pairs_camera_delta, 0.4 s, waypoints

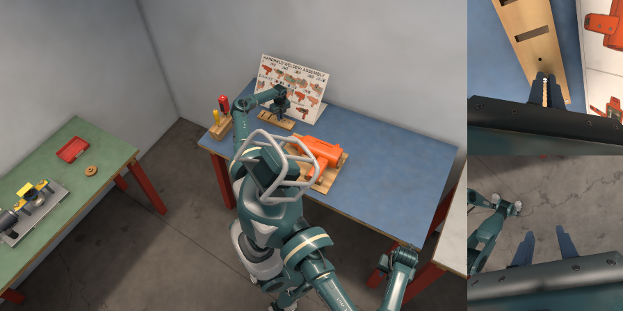R 578 454 1223, 12 59 80, 84 37 -40, 38. L 271 -220 1912, 12 60 79, 89 -42 18, 8. Base. Camera 1471, -12 -59 -80

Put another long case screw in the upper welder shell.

L: position x=-4 y=-28 z=-42 rotation rx=+0.4 ry=+2.0 rz=+2.6 grip=-8 | base forward=+0 left=+0 turn_left=+0.0
